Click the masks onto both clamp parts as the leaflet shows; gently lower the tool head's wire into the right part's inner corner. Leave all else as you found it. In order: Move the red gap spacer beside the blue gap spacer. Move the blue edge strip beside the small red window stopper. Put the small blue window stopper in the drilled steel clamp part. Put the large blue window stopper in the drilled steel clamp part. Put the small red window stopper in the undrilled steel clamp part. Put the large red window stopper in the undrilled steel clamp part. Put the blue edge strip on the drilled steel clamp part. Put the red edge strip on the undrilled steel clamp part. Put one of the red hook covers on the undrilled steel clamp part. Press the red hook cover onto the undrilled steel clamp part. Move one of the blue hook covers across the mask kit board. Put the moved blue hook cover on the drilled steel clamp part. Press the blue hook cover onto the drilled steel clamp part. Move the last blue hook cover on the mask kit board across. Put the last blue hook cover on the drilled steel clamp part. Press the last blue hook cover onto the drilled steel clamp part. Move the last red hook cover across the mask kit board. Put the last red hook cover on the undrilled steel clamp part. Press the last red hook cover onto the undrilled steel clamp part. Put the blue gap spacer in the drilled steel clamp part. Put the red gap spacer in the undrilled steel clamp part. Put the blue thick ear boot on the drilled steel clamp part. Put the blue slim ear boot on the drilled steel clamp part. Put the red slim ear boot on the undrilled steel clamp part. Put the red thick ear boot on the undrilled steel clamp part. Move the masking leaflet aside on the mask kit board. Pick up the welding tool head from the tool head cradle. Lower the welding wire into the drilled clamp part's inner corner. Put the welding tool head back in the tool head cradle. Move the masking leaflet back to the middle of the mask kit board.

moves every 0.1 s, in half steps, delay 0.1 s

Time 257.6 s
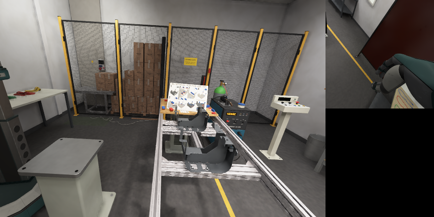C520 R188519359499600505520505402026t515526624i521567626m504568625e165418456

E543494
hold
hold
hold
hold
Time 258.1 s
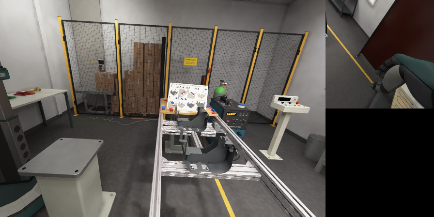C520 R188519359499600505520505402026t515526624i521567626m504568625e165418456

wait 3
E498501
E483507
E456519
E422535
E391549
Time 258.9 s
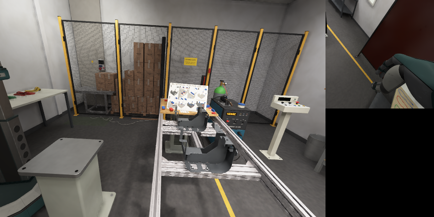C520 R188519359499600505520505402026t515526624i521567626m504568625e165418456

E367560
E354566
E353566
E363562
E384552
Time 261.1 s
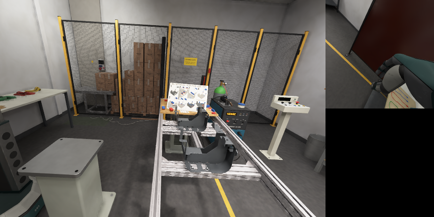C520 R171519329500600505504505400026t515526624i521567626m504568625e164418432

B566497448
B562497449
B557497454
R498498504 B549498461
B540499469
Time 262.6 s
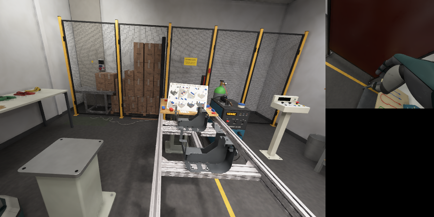C520 R146519276501600505488505401026t515526624i521567626m504568625e154418376

B531501544
B535501547
B539502552
B542502558
R502500499 B545502561
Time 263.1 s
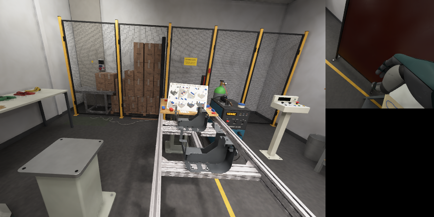C520 R168520256500600505506505400026t515526624i521567626m504568625e159418356

B548503564
B551503569
B553504572
R502500501 B555504575
B558504577
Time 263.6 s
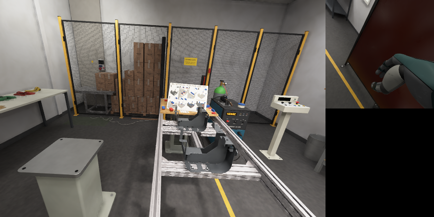C520 R202520238499600505529506404026t515526624i521567626m504568625e168418336

B560504578
B562505582
R503500500 B563505584
B564505584
B564506585
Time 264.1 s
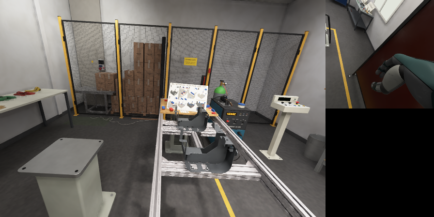C520 R256519226497600505559506419026t515526624i521567626m504568625e194418305

B565506586
B566506585
B566506584
B565506585
B564506583
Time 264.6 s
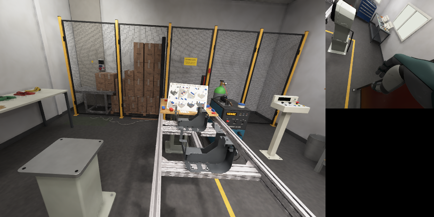C520 R310520232496600503582506443026t515526624i521567626m504568625e225418287

B564506583
B562505581
B561505579
B560505578
B558505576
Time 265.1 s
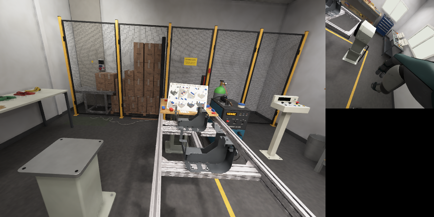C520 R357519254495600502595506471026t515526624i521567626m504568625e259418280

B555505572
B553504568
B550504564
B547504561
B545503557
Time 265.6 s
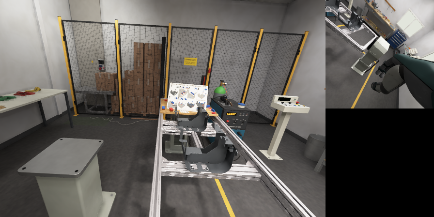C520 R389520283494600500600506497026t515526624i521567626m504568625e289418282

B542503551
R500500500 B538503548
B534502542
B531502535
R496498499 B527502531
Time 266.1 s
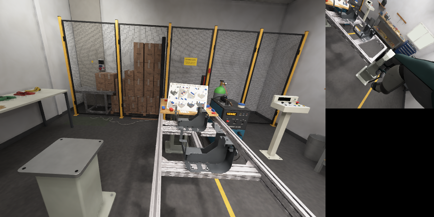C520 R406520306494600499599506514026t515526624i521567626m504568625e306418288

B523501526
R498500499 B519501519
B515501516
R501500498 B511501512
B507501508
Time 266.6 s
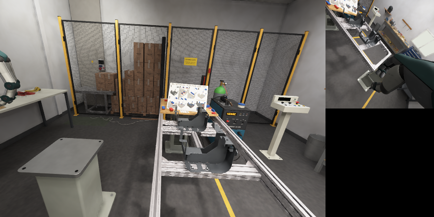C520 R414520321495600499597506524026t515526624i521567626m504568625e318418293

R498498499
B503501499
B506501494
B511501486
B516500476
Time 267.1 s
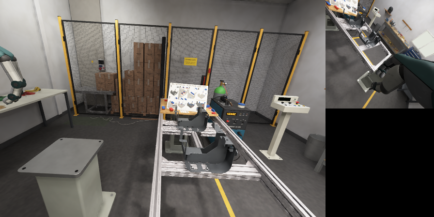C520 R416519321495600499597505523026t515526624i521567626m504568625e320418294

B521500466
R503502499 B526499458
R501500498 B531499450
B535498443
B539497437
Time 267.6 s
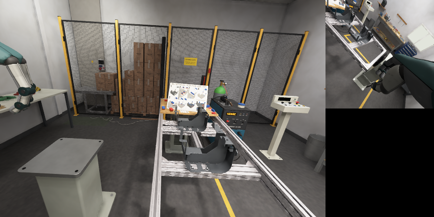C520 R435519307495600499599505510026t515526624i521567626m504568625e336418293

B543497432
R501502496 B547496429
R503502497 B550495425
B553495422
B555494422
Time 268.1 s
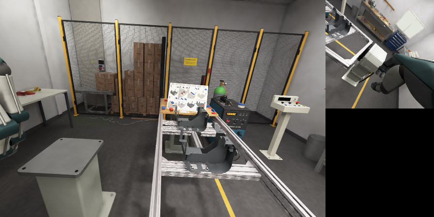C520 R461520274495600501599506485026t515526624i521567626m504568625e361418285

B558494419
B560494419
B562494417
B563493416
B564493416
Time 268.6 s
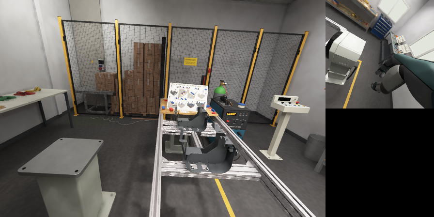C520 R481519225495600502589505455026t515526624i521567626m504568625e389418267

B564494419
B564494420
B563494418
B562494419
B561494420
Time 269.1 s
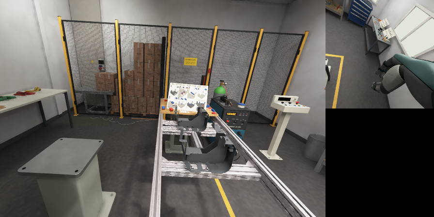C520 R486520171496600504571506429026t515526624i521567626m504568625e412418239

B559494423
B557495426
B556495429
B553495433
B550496437
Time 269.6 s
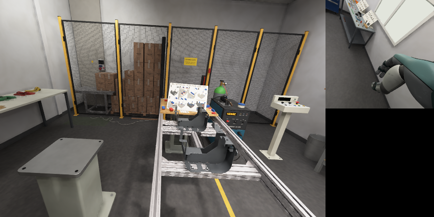C520 R475520123497600505547506412026t515526624i521567626m504568625e424418210

B546496443
R498498503 B542497447
B538497454
B535498460
B530498466
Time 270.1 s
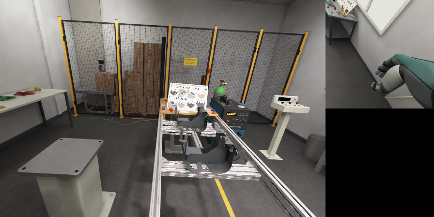C520 R458520091498600505527506404026t515526624i521567626m504568625e427418186

R499500502 B526499472
B521499478
R500498504 B516499483
B511499488
R501498503 B507499493
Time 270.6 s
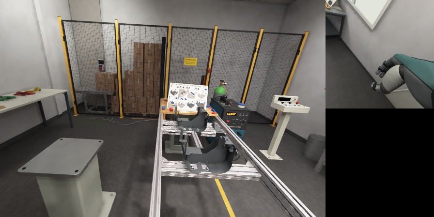C520 R449520078499600506519506402026t515526624i521567626m504568625e427418177

hold
hold
R499500502
hold
hold
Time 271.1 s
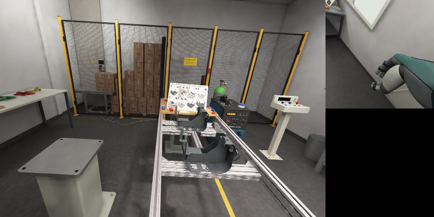C520 R449519077499600505518505402026t515526624i521567626m504568625e427418175

hold
hold
hold
B500500500 E503500
E514498
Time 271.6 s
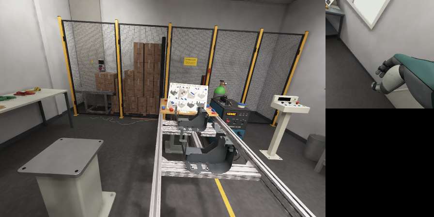C520 R449519077499600505518505402026t515526624i521567626m504568625e427418175

E533494
E558489
E584484
E609479
E630475
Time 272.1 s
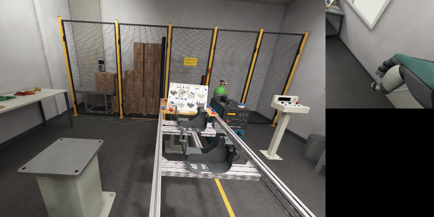C520 R449519077499600505518505402026t515526624i521567626m504568625e427418175

E649472
E663470
E673468
E678466
E679466
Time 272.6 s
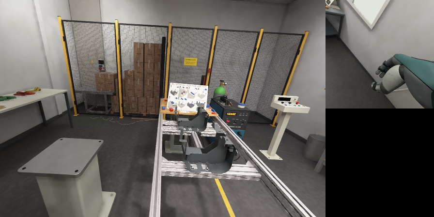C520 R449519077499600505518505402026t515526624i521567626m504568625e427418175

E675467
E666469
E652471
E634475
E613479
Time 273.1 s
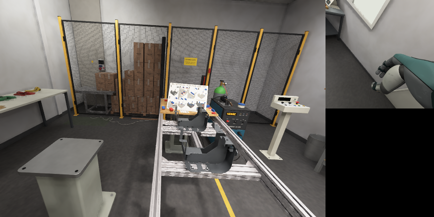C520 R449519077499600505518505402026t515526624i521567626m504568625e427418175

E589483
E562488
E535493
hold
hold
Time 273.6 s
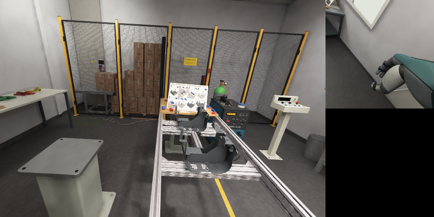C520 R449519077499600505518505402026t515526624i521567626m504568625e427418175

hold
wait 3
E497501
E480507
E449518
E416529
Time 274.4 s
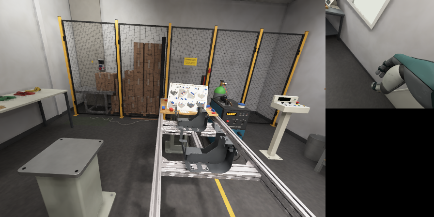C520 R449519077499600505518505402026t515526624i521567626m504568625e427418175

E390538
E381540
E390537
E418528
E452517
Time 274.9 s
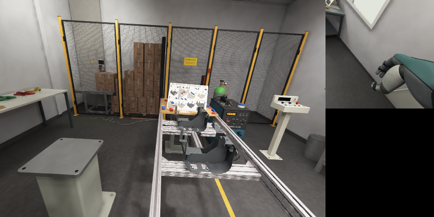C520 R449519077499600505518505402026t515526624i521567626m504568625e427418175

hold
hold
hold
hold
hold
hold
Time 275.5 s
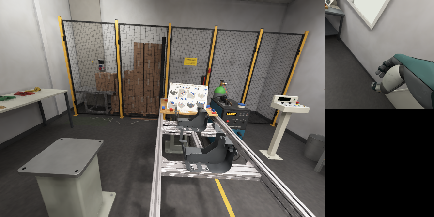C520 R449519077499600505518505402026t515526624i521567626m504568625e427418175

hold
B503500503
B507500506
B511500511
B514500515
B518500519
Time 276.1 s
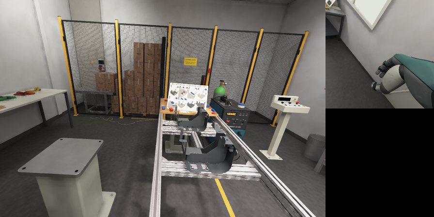C520 R452519074499600505520505402026t515526624i521567626m504568625e428418172

B522501522
B526501526
B529501529
B533501532
R502500501 B537501535
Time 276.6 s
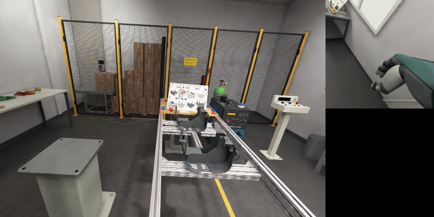C520 R465519064499600505528505404026t515526624i521567626m504568625e433418161

B540502538
B543502542
B546502543
B549503545
B552503548
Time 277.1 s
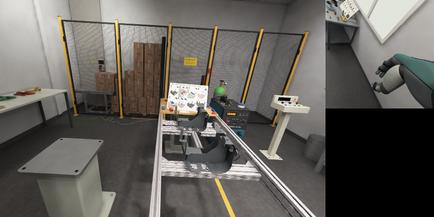C520 R494519049498600505544505410026t515526624i521567626m504568625e447418137

B555503549
B558503551
B561504554
R503500500 B563504556
B565504557
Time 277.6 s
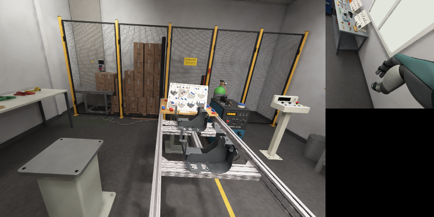C520 R533519036497600504561505421026t515526624i521567626m504568625e469418113

B566504558
B568504561
B570505563
B572505564
B574505564
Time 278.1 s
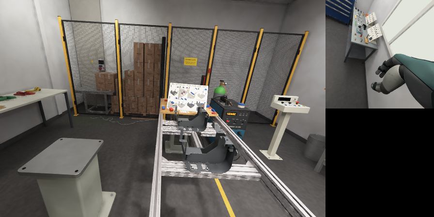C520 R575519031496600504576505436026t515526624i521567626m504568625e492418095

B574505565
B574505566
B575505567
B576505568
B577506569
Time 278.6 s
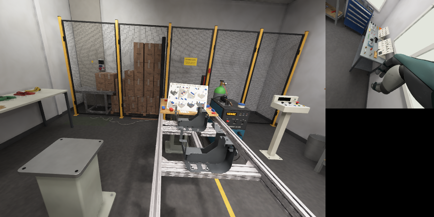C520 R631519039495600502591505459026t515526624i521567626m504568625e538418076

B577506568
B577505567
B577505567
B576505568
B575505568
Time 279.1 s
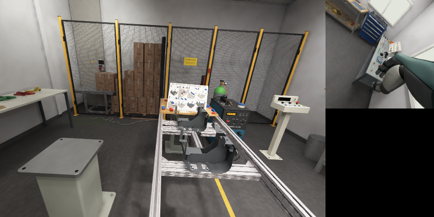C520 R679519059495600501599506484026t515526624i521567626m504568625e580418071

B574505566
B574505565
R499500502 B573505564
B570505562
B569505560
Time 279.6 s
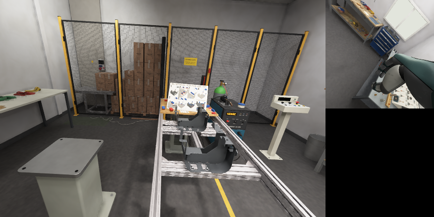C520 R719520090494600500599506510026t515526624i521567626m504568625e619418077

B567504557
B565504555
B564504555
B562504552
B558503548
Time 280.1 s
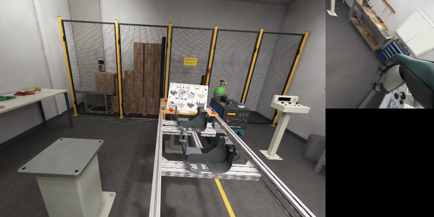C520 R747520126495600498595506532026t515526624i521567626m504568625e653418090

B555503546
B553502544
B551502541
B548502539
R500500500 B544502537
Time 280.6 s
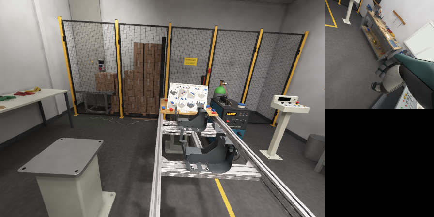C520 R763520158495600498588506548026t515526624i521567626m504568625e677418106

B540501533
B537501530
B534501528
B531501525
B528500521
